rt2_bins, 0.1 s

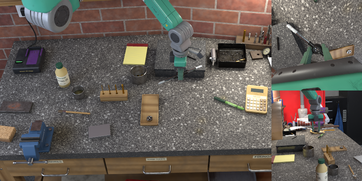R 439 141 117, 0 0 -100, -11 -99 0, 34. Base. Camera 383 -1106 1372, -8 68 -73, 100 3 -8

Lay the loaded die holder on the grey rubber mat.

0 129 146 127 127 128 118 252 128 128 128
